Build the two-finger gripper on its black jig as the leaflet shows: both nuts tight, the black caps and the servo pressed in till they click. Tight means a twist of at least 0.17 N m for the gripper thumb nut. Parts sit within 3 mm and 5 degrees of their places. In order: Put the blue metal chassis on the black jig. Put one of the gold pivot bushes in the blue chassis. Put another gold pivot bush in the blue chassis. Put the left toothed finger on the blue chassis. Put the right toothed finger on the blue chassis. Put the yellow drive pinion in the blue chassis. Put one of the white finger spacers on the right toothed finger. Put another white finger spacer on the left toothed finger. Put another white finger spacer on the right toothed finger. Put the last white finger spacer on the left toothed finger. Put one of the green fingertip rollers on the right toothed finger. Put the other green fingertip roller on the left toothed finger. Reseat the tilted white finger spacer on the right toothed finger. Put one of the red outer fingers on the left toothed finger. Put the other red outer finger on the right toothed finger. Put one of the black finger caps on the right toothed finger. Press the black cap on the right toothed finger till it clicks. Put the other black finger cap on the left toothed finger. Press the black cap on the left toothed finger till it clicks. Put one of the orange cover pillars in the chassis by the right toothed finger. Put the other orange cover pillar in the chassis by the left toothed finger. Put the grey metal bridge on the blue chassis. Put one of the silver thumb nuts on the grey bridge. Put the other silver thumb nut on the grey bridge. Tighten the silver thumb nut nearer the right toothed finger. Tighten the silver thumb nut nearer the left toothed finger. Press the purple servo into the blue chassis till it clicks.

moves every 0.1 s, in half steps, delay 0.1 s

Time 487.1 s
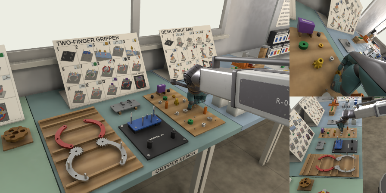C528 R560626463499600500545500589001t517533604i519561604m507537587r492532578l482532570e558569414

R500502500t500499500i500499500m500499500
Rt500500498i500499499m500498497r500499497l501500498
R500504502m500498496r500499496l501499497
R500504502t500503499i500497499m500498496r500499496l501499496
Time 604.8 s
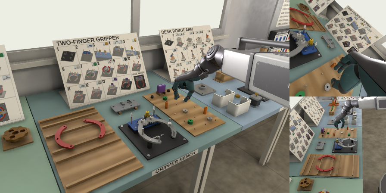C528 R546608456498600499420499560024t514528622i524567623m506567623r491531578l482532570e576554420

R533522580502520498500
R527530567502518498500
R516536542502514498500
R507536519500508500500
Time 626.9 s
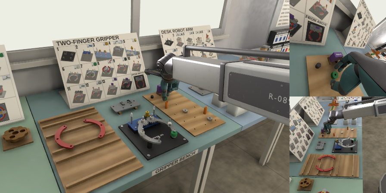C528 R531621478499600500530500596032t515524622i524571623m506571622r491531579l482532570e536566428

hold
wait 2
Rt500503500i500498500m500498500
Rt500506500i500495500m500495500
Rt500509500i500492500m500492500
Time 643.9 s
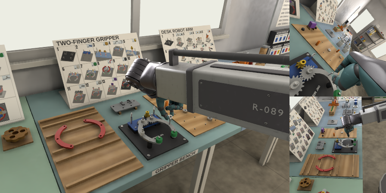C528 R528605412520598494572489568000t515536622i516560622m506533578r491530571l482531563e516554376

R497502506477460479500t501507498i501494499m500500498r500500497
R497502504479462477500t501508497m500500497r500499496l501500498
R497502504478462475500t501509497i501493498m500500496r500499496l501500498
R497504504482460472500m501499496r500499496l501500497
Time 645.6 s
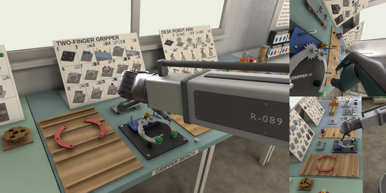C528 R527605414563577493517495598036t514516625i518581623m505553611r491531578l481533570e511560373

Ri505514497m502535506
Rt500491498i503508498m501518499
Rt500495499m501509499
Ri500499500m500501499
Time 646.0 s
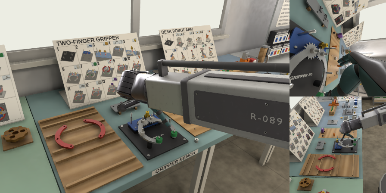C528 R527605414563577493517495598093t515493623i524602620m506601623r491531578l481533570e511560373

R504496501501504504500t500503500i500495502m500495500
R508490501501510506500t500507500i500492503m500491500
R514488498501516510500t500510500i500492502m500490500
R518488496502520514500t500510500i500492502m500489500
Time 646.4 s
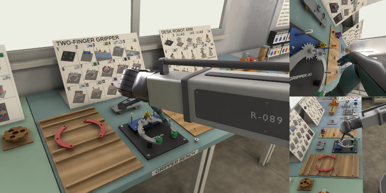C528 R528604413560579490522495597085t515496623i524596621m506596623r491531578l481533570e512558374

R525492493504524514500t500510499i500491501m500489500
R529496492504526516500t500510500i500490501m500489500
R533498492506528517500t500509500i500489500m500489500
R537502489506530517500t500508500i500490500m500489500
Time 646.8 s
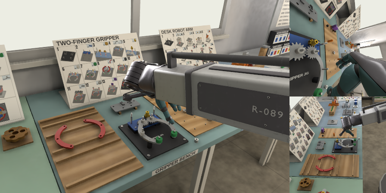C528 R533603411547586483541496591059t515509622i524584623m506582623r491531578l481533570e518554375

R537506489508532517500t500507500i500490500m500489500
R537506489510532517500t500507500i500489500m500494500
R537508489510530517500t500507500i500495500m500495500
R535510487512530517500t500508500i500495500m500497500
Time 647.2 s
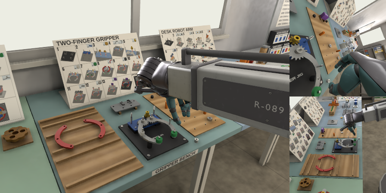C528 R541604408531593480562497578038t515518622i524571623m506570623r491531578l481533570e527553375

R535514487514532514500t500508500i500497500
R533516490514532514500t500504500
R531520490514530514500m500499500
R529524488514530512500t500507498i500496500m500496499r500500498l501500499
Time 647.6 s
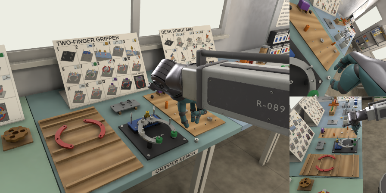C528 R548608405514598485579498561027t515525622i524567623m506567623r491531578l481533570e536554373

R523524491515530510500t500503500i500499500m500500499r500500499l501500500
R517526494515528510500i500501500m500501500r499500500
R513526494513524508500i500502500r500500501
R510524497511520507500
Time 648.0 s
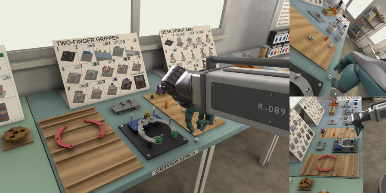C528 R552614403503600495591499542023t515529622i524567623m506567623r491531578l482532570e540558371

R504522499509516505500
R502520500506512503500
R502514500
R500506502500502500500
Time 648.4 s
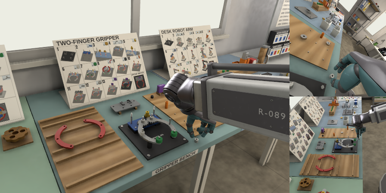C528 R553618403500600501595500531024t515528622i524567623m506567623r491531578l482532570e541561371

hold
hold
R500500500500500500500
hold
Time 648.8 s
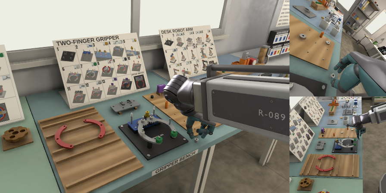C528 R553618403500600501595500531024t515528622i524567623m506567623r491531578l482532570e541561371

R500500502
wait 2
R502512502
R503522504
R501522504
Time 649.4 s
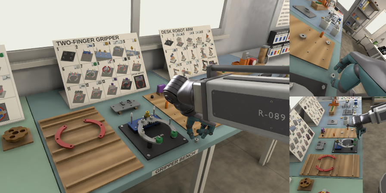C528 R553620403500600501595500531024t515528622i524567623m506567623r491531578l482532570e541563371

R500516502
R500510502
hold
hold
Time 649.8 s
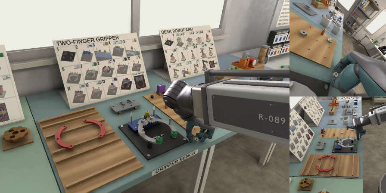C528 R553623403500600501595500531024t515528622i524567623m506567623r491531578l482532570e541565372

hold
Rt500505500i500495500m500497500
Rt500506499i500494499m500495500
Rt500506499i500494499m500495500
Rt500505500i500496499m500495500
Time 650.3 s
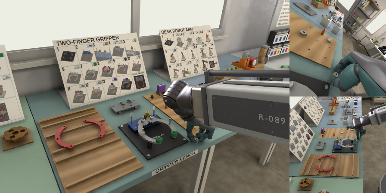C528 R553623403500600501595500531013t515534622i524561622m506563623r491531578l482532570e541565372

Rm500495500
Rt500503500m500496500
Rt500499500m500499500
hold
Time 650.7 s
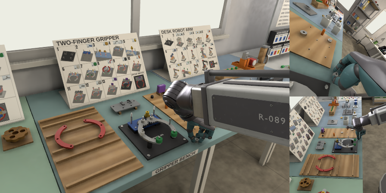C528 R553623403500600501595500531009t516535622i524560622m506559623r491531578l482532570e541565372

hold
Rt500505499i500504501m500497499r500500499
Rt500510497i499501500m500495498r500499496l501499498
Rt500507498i500502501m500496499l501499496
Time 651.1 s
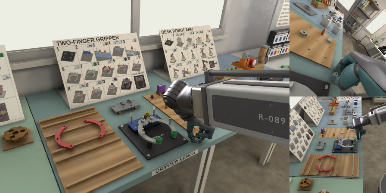C528 R553623403500600501595500531007t516538622i524562623m506558623r491531577l482532570e541565372

R500492500i500499500m500497499r500499496
R500478500i500497500r500499496l501499496
R497462504t500504499i499495499m500497499r500499496l501500496
R489448508t500503499i499496499r500499496l501500496
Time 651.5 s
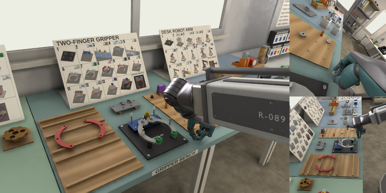C528 R553618403500600501595500531005t515539621i524563623m506555622r492530573l483531564e541561371

R476442513i499497499m500499500r500499496
R457442522t501504498r500500496l501500498
R439448530t501506498i499496499m500499499r500500496l501500498
R428458536i499495499m500498499r500500496l501500498
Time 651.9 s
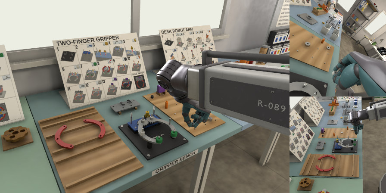C528 R544606407500600501595500531004t515540621i523563623m506555622r492529568l483531560e533551375

R426472538t501507498i499494499r500500496l501500498
R434488535t502508497m500497499r500500496l501500498
R451504525
R476520513t501509497i499492498m500497499r500500497l500500499
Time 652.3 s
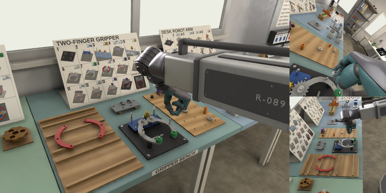C528 R530602414500600501595499531003t516540621i523563623m506553621r492529565l483531557e520549383

R491522505t501507498m500499500
Rt501505499i499493499m500501501
R500502502t501505498l501500501
R500500502
